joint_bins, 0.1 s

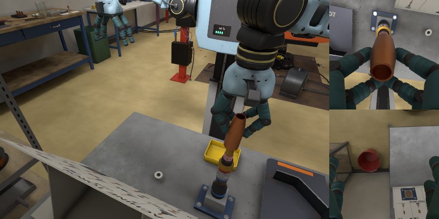R joints 6 107 12 117 -66 98 120, 366 -372 347, 0 0 -100, 0 100 0, 112, tips 19 -66 131, 19 66 131, -19 66 131, -19 -66 131. L joints 95 21 -81 64 -90 101 -35, 573 119 291, 0 0 -100, 19 -98 0, 22, tips 19 18 130, 19 -20 131, -19 -4 125, -19 5 125. Torso joints 787. Base. Camera 914 136 554, -71 -39 -59, -48 88 0

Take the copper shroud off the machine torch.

128 128 128 128 128 128 128 255 128 128 128 128 128 128 128 128 128 128 128 128 131 127 129 125 129 131 127 17 128 128 128 128 128 128 128 128 128 128 128 128 128 128 128 128
